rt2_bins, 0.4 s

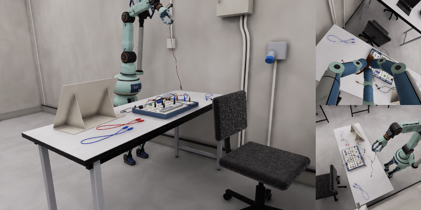R 504 20 1411, 67 5 -74, 8 -100 0, 8, tips 0 -12 145, 9 6 145, -12 7 145. Base. Camera 1728 -1593 1174, -64 73 -23, 76 65 -3

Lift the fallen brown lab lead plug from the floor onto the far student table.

0 128 128 128 128 128 128 255 128 128 128 128 128 128 128 128 128 128 128 128
